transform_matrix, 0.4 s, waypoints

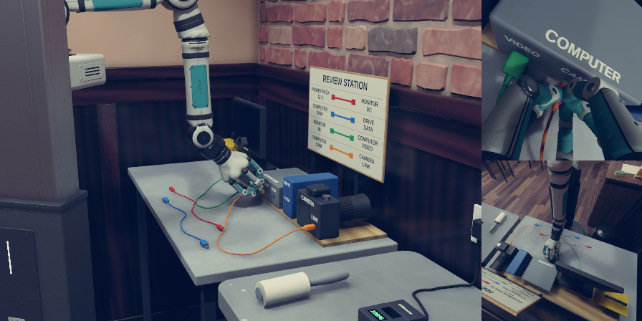R 400 -473 53, 37 -59 -71, -93 -28 -25, 5, tips 0 -8 142, 7 -2 141, 6 7 141, -3 13 144, -11 -9 144. Base. Camera -1182 -823 550, 94 24 -24, 25 -97 -1
matrix: 0.052 -0.928 0.370 0.400 -0.755 -0.279 -0.594 -0.473 0.654 -0.248 -0.715 0.053; gripper: 0.005; thumb: 0.000 -0.008 0.142; index: 0.007 -0.002 0.141; middle: 0.006 0.007 0.141; ring: -0.003 0.013 0.144; little: -0.011 -0.009 0.144
base: 0.000 0.000 0.000

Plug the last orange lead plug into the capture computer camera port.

matrix: 0.052 -0.928 0.369 0.403 -0.756 -0.278 -0.593 -0.477 0.653 -0.248 -0.715 0.054; gripper: 0.013; thumb: 0.000 0.009 0.129; index: -0.017 0.005 0.120; middle: -0.010 -0.014 0.120; ring: 0.011 -0.014 0.119; little: 0.018 0.007 0.118
